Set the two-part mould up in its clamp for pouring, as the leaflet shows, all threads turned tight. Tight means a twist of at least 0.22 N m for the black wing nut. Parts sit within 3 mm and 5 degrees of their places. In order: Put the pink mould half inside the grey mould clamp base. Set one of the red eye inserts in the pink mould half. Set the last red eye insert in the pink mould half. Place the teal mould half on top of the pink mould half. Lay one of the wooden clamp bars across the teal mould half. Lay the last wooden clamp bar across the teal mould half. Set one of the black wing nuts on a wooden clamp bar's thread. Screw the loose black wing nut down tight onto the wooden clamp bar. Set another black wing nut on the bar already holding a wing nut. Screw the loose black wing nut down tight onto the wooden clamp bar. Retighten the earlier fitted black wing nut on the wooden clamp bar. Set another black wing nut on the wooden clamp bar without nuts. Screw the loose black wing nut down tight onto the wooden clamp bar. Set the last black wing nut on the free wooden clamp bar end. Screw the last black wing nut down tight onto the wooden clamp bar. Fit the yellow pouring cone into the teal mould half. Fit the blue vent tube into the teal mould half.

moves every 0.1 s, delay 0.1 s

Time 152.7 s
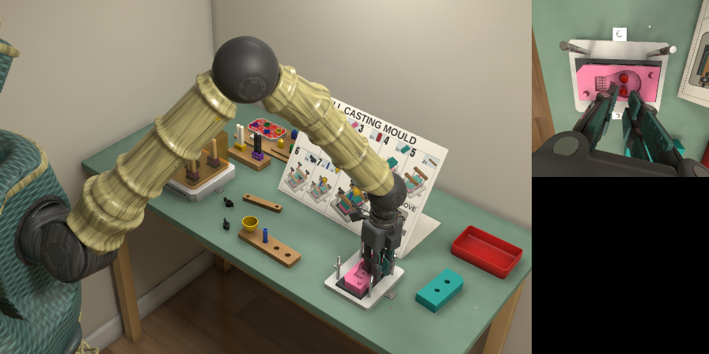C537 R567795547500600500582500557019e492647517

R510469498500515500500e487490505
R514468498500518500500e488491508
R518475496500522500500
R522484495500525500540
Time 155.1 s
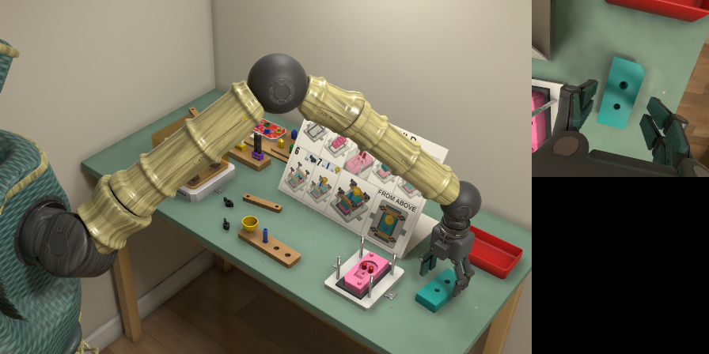C537 R605797539500600500569500427078e507669543

R499517501500499500500
R500513501
R499508500
R499503500
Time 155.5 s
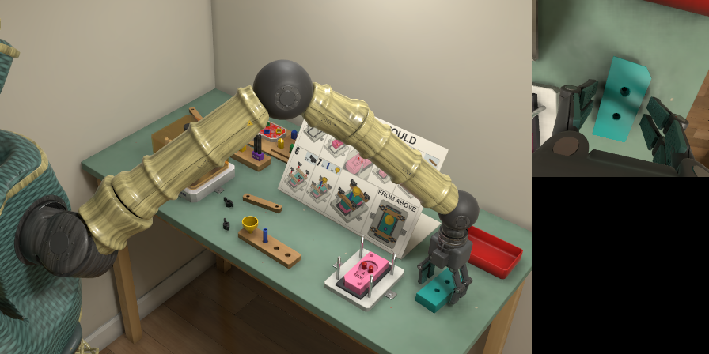C537 R605804539500600500570500428078e509673544

R499500500
R499499500500500500467
hold
hold
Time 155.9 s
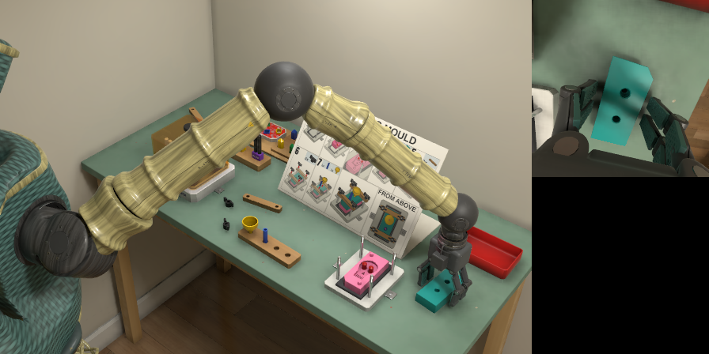C537 R605805539500600500570500428077e510673544

hold
hold
hold
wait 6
R498494501500498500500e498495494
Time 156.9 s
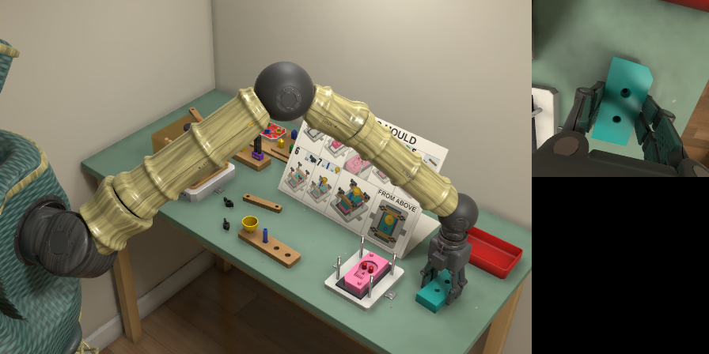C537 R605805539500600500570500428056e509673544

R496488501500494500500e496490492
R492478502500484500500
R488469503500472500500
R483461504500462499500
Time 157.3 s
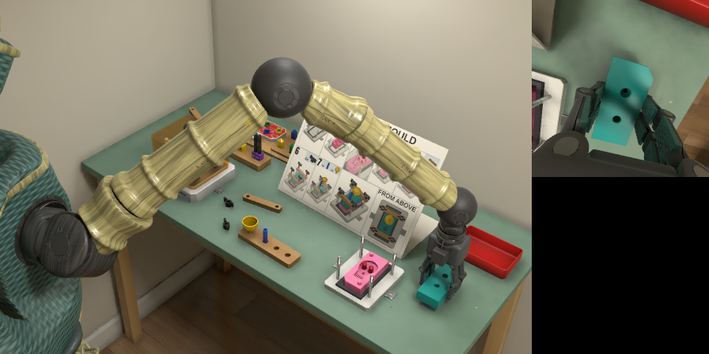C537 R603800540500600500581500441056e508669541

R480457504500456500500
R479458505500453500500e482472463
R479464506499453500500e485478461
R479472505499453500500
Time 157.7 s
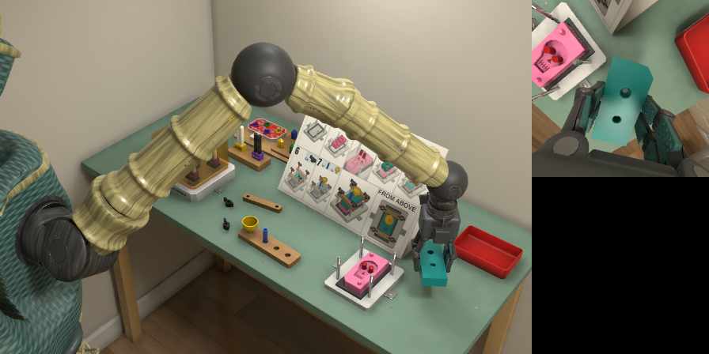C537 R595783542500600500600500503056e499655529

R479479505500454501500
R480487504500454501500
R479492504500453501500e494494461
R477493506500452500500e495497459
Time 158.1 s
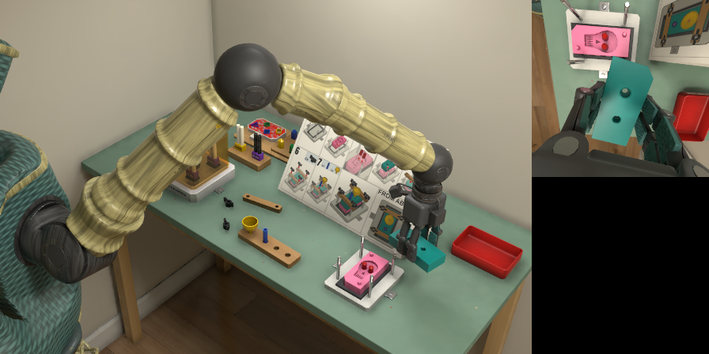C537 R586775544500600500575500567056e493648513

R476494506500453500500e496499462
R476497506500454500500e494497477
R476499506500454500500e490492497
R477501507499455500500e488488509
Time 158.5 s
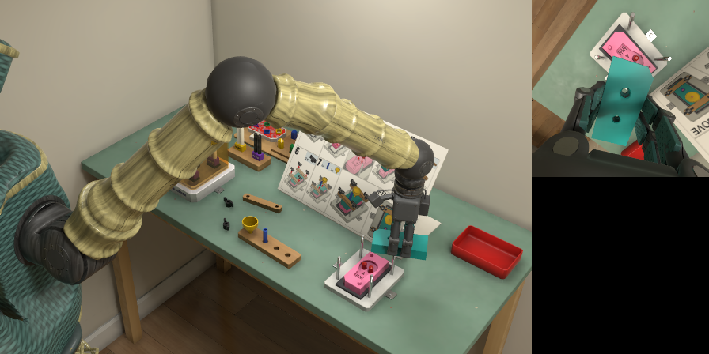C537 R577774547500600500513500599056e491647499

R477501507499455500500e488489510
R477503506500454500500e488489513
R477505505500454500500e488490512
R479508505500463500500e492493511
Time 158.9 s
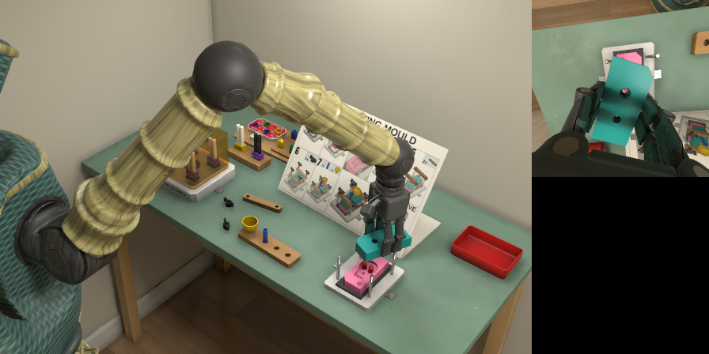C537 R567775549500600500448500586056e485642503

R484511504500475500500e496497511
R490510503500487500500e498498511
R494506501500495500500e498498511
R497501501
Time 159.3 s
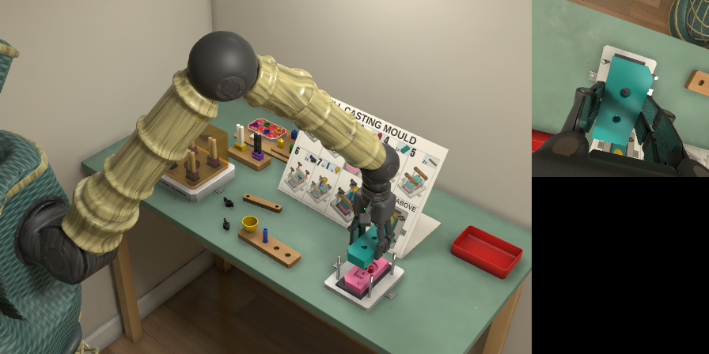C537 R561780551500600500423500564056e483640508

hold
hold
hold
R499499500
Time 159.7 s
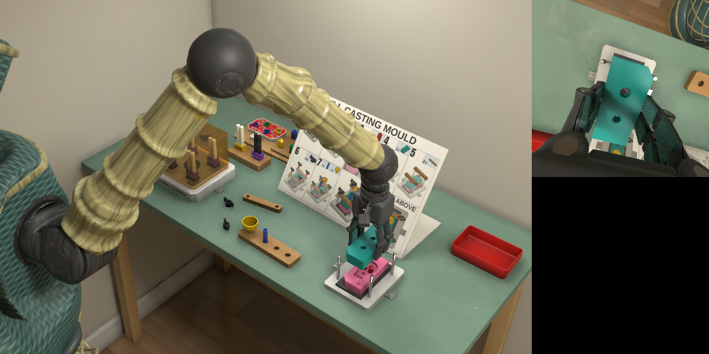C537 R561780551500600500423500564056e483640509

hold
R499503500e501501505
R499509500e503502511
R499517501e506505517
R499522501e510508517
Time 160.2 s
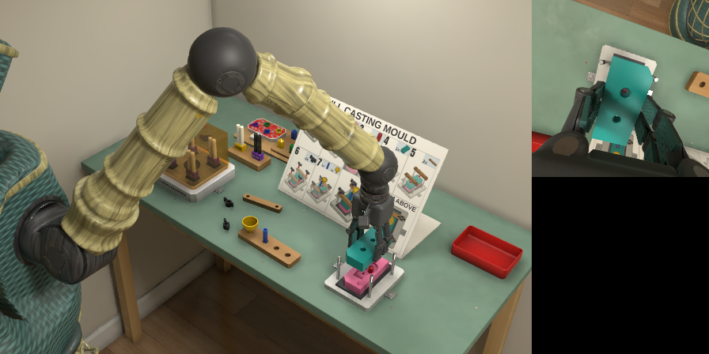C537 R560782551500600500423500564056e483640512

R499521501
R500516500
R499510500
R499507500
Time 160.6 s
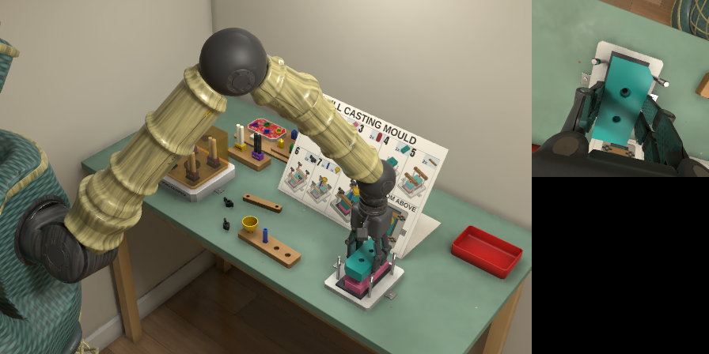C537 R561791551500600500423500564056e487643517

R499505500
R500505500
R500505500
R500504501
